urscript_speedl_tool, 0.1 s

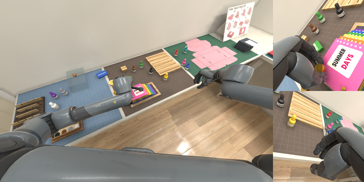R 366 486 376, -1 100 0, -1 0 100, 21, tips 17 28 123, 25 66 125, 6 66 124, -13 40 67. L -47 557 393, 0 100 3, -2 3 -100, 18, tips 18 -29 123, 25 -64 124, 6 -65 124, -13 -41 61. Base. Head 4 56. Camera 639, 0 83 56, 100 0 0

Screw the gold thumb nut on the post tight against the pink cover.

speedl(in_tool([0.000, 0.000, 0.000, 0.00, 0.00, 0.00]), a=5) # right
rq_move(198) # right
set_thumb([0.000, 0.000, 0.000]) # right
set_index([0.000, 0.000, 0.000]) # right
set_middle([0.000, 0.000, 0.000]) # right
set_ring([0.000, 0.000, 0.000]) # right
speedl(in_tool([-0.004, 0.002, 0.000, 0.00, 0.04, 1.89]), a=5) # left
rq_move(246) # left
set_thumb([0.000, 0.000, 0.000]) # left
set_index([0.000, 0.000, 0.000]) # left
set_middle([0.000, 0.000, 0.000]) # left
set_ring([0.000, -0.010, -0.016]) # left
set_base([0.000, 0.000, 0.00])
set_head([0.00, 0.00])
